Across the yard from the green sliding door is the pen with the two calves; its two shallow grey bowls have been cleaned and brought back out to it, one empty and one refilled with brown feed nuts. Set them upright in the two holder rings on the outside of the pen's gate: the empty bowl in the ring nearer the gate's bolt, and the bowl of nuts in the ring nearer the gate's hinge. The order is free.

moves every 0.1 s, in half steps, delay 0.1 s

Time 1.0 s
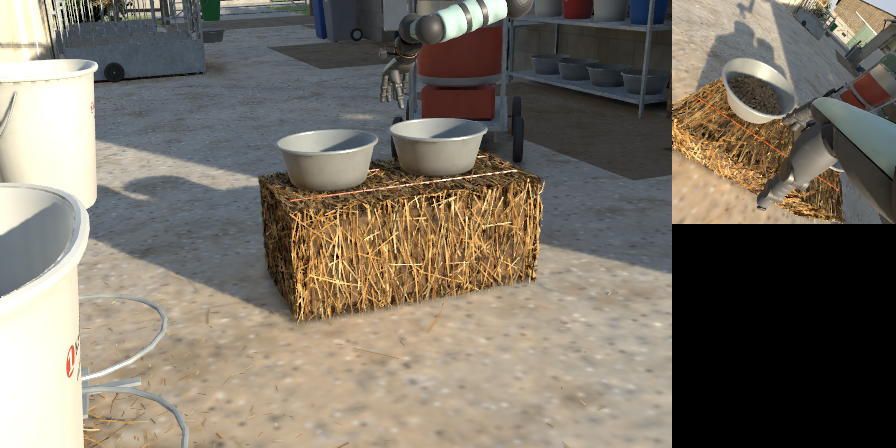C520 R540588753500600500470500595096t515488623i526605624m505606625r484606622l460602603e617521729

hold
E510496
E534485
E567470
E598456
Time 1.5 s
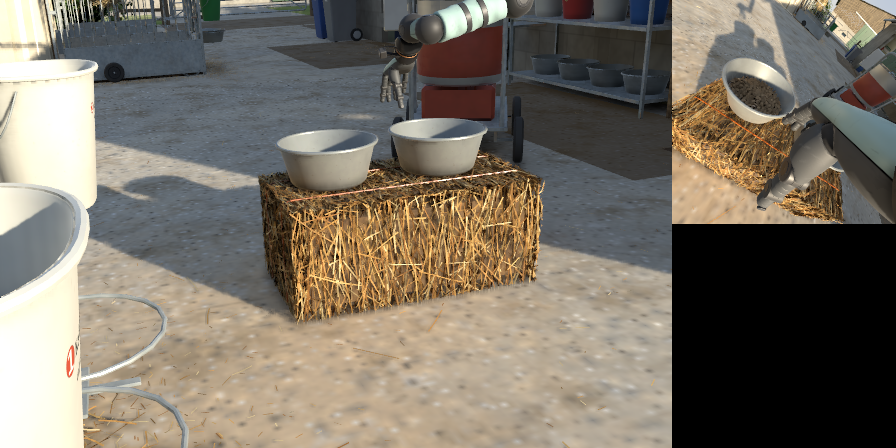C520 R540588753500600500470500595096t515488623i526605624m505606625r484606622l460602603e617521729

E618448
E622446
E609452
E581464
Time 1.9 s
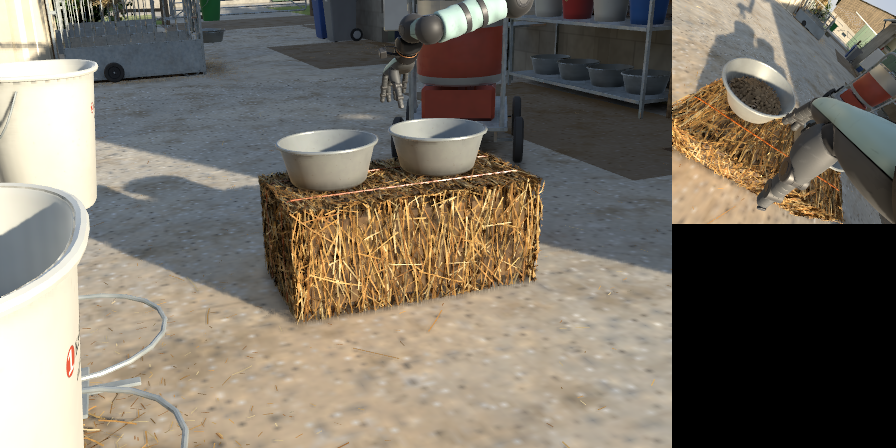C520 R540588753500600500470500595096t515488623i526605624m505606625r484606622l460602603e617521729

hold
hold
hold
hold
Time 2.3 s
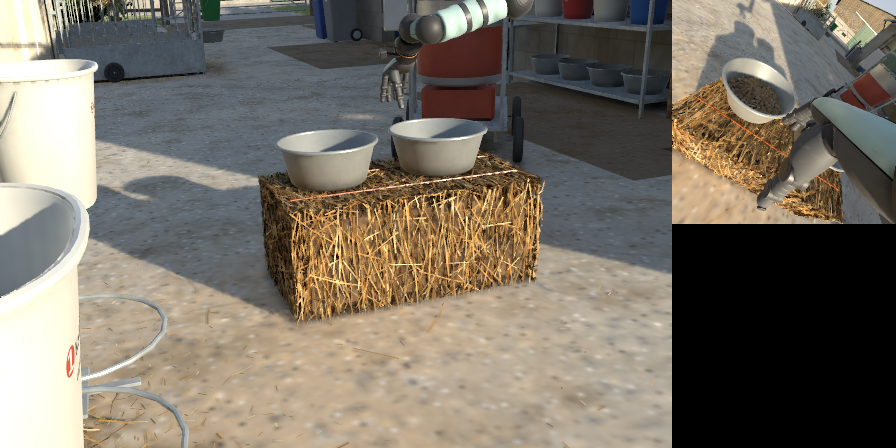C520 R540588753500600500470500595096t515488623i526605624m505606625r484606622l460602603e617521729

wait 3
E496501
E478504
E450510
E418516
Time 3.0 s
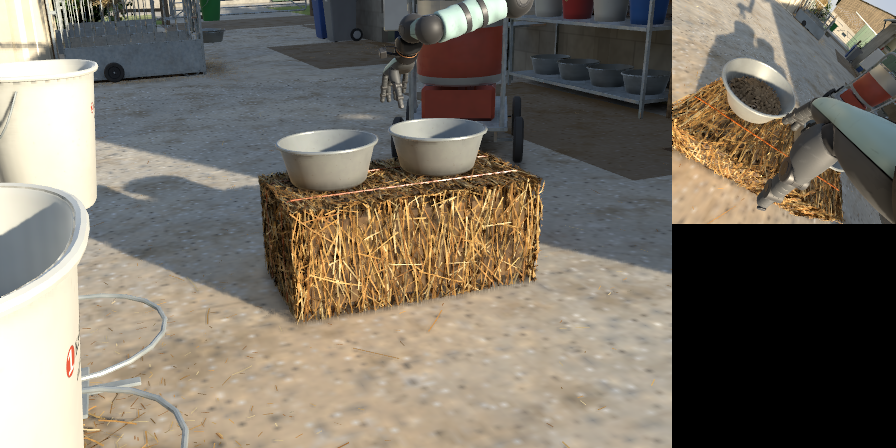C520 R540588753500600500470500595096t515488623i526605624m505606625r484606622l460602603e617521729

E388522
E366526
E354529
E352529
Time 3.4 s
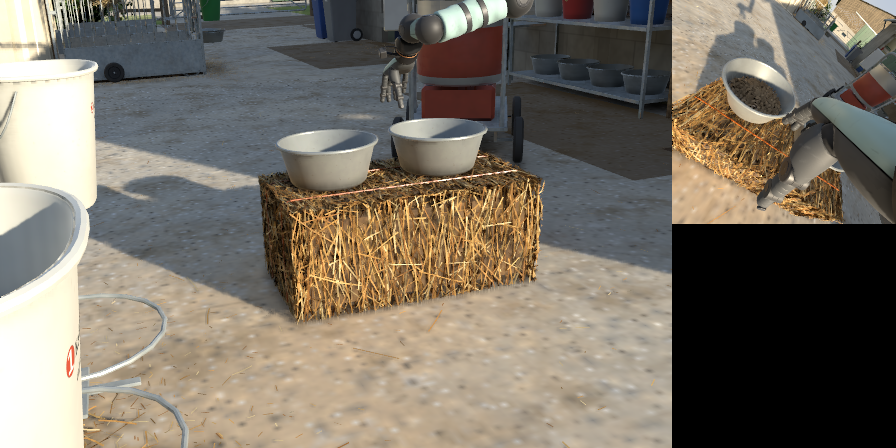C520 R540588753500600500470500595096t515488623i526605624m505606625r484606622l460602603e617521729

E361528
E380524
E409518
E443511
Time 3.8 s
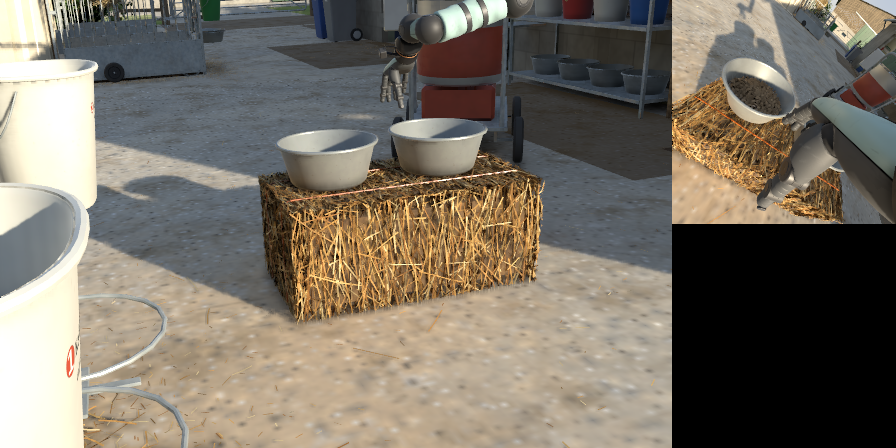C520 R540588753500600500470500595096t515488623i526605624m505606625r484606622l460602603e617521729

hold
hold
hold
hold
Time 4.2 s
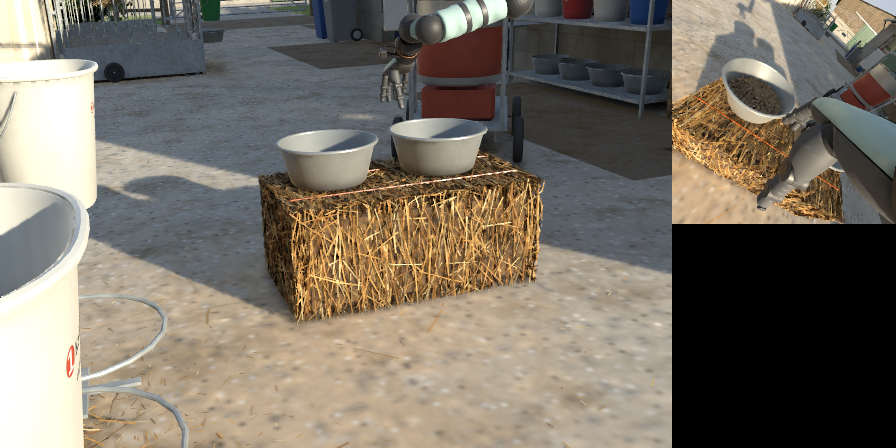C520 R540588753500600500470500595096t515488623i526605624m505606625r484606622l460602603e617521729

hold
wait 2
B493499500
B479497500
B464495500
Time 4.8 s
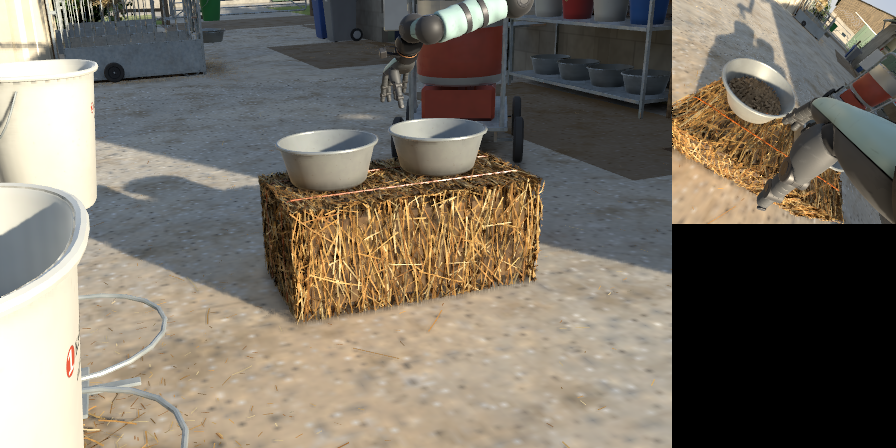C520 R540588752500600500470500595096t515488623i526605624m505606625r484606622l460602603e617521728

B455494500
B456495500
B466496500
B481498500
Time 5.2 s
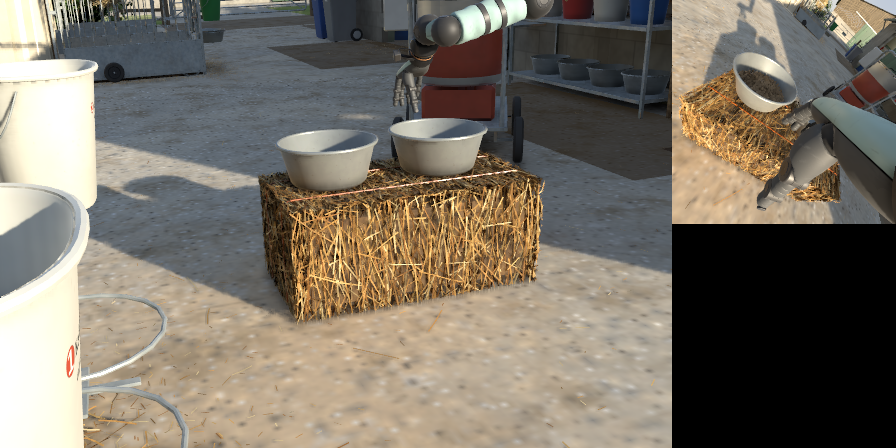C520 R548589734500600500470500595096t515488623i526605624m505606625r484606622l460602603e625521712

hold
hold
hold
hold
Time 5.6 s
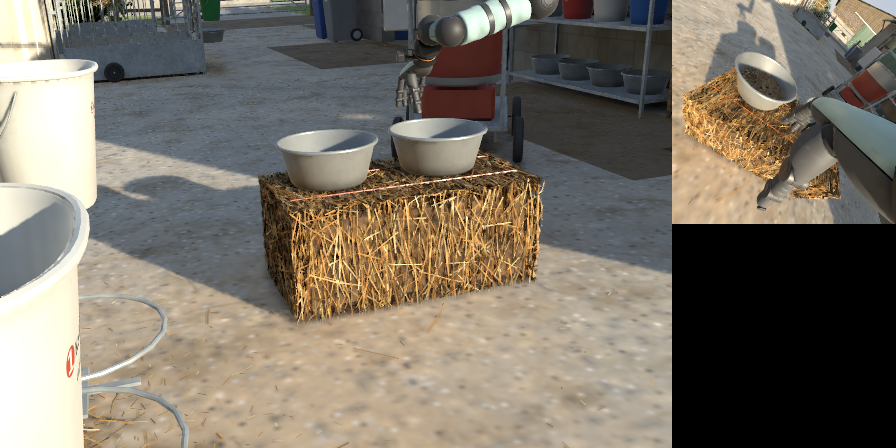C520 R549588732500600500470500595096t515488623i526605624m505606625r484606622l460602603e627521707

hold
hold
R509496512502500501500t500502501i500498501m500498500r500498500l500499501
R518494526506498502500t500505501i499495501m500494500r500495500l501496502
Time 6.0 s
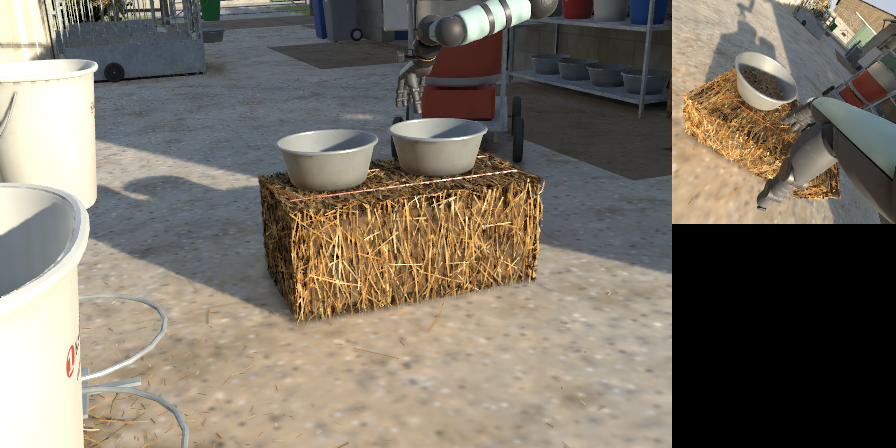C520 R550588733500600500470499595096t515488623i526605625m505606625r484606622l460602603e628521708

R530490544508496503500t500508501i499492501m500491500r501492500l501494503
R537486557511496505500t500510501i499491500m500490500r501490500l502493503
R548482570512494507500t500510500i499490500m500490500r501489500l501494503
R555480577515494506500t500511500i499490500m500489500r501489500l501494502
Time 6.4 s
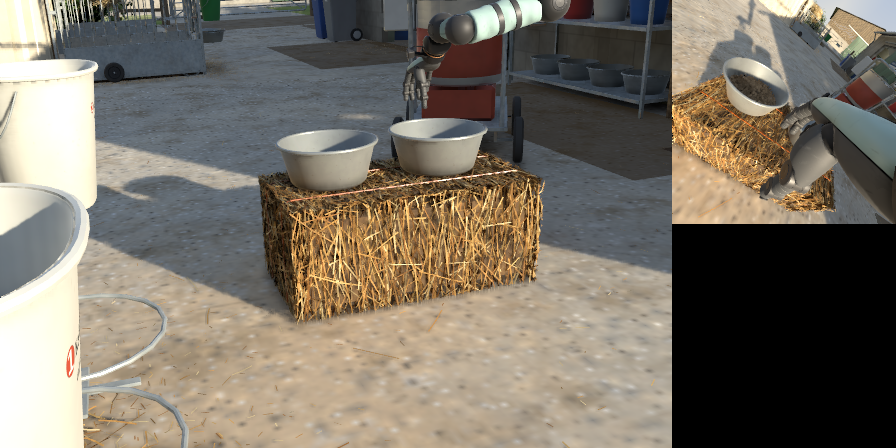C520 R556586743497600507467492594082t515498625i525595626m505596625r485596622l462595607e635523711

R555480580515494506500t500511500i499490500m500489500r501489500l501493502
R554480579515494506500t500511500i499490500m500489500r501490500l502491502
R554480579517494507500t500511500i499489500m500489500r501490500l502491501
R555482580516494509500t500510500i499489500m500489500r501489500l502490500
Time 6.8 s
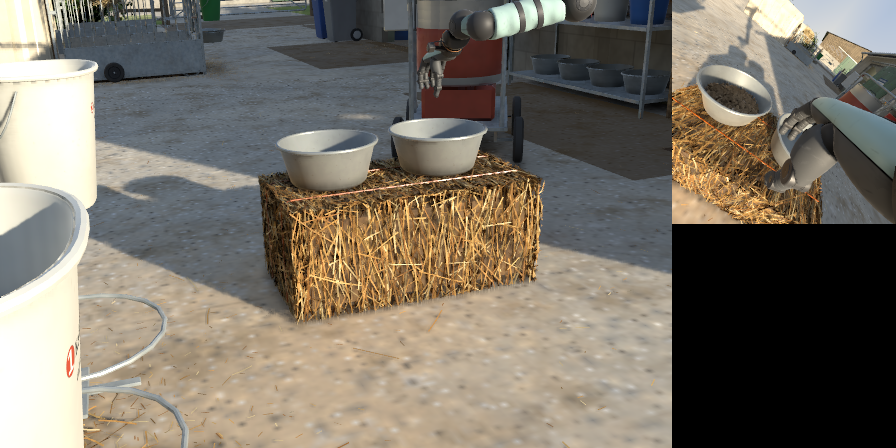C520 R568581761492598518463481591055t515512625i524582626m505582625r486582622l464585609e653524715

R555482580516494509500t500508500i500495500m500495500r500495500l502490500
R554480579515494506500t500502500i500496500m500496500r500495500l501496500
R548482573515494506500t500502500r500498500l501496500
R543484566514494508500t500506499i500494499m500497500
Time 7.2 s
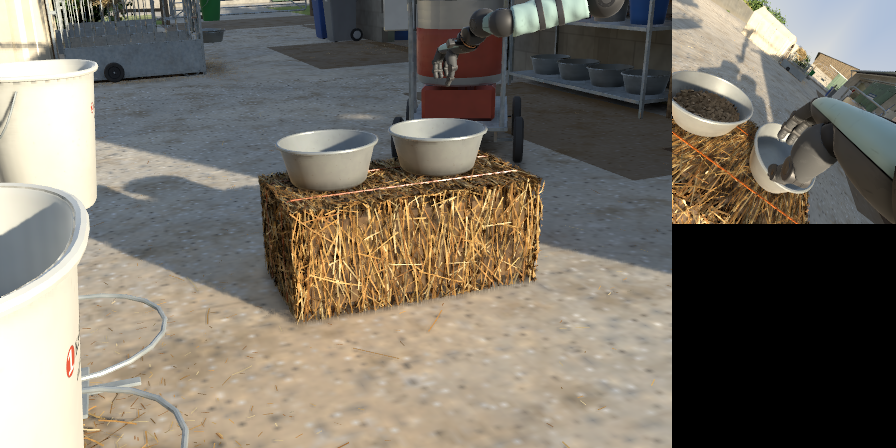C520 R580576779486595528460469586039t515520625i523574626m505574625r487574622l466575610e669522711

R542486561512496507500t500501500i500499500m500499500l500499500
R541486560511496505500t499500500l500499500
R536486559511496505500t500498500
R537486557512496507500
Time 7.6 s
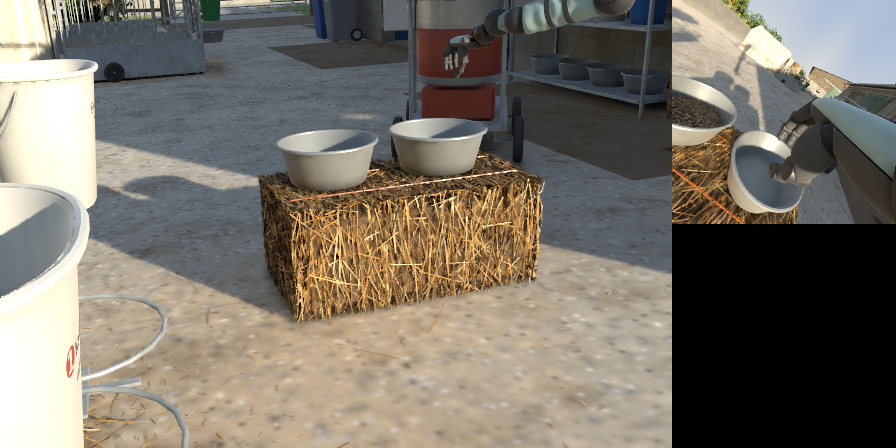C520 R590573794480591536459459581036t515521624i523572626m505572625r487573622l466573609e669520697

R537486557512496507500
R539486558511494505500
R539486561511494505500
R541486560511496505500
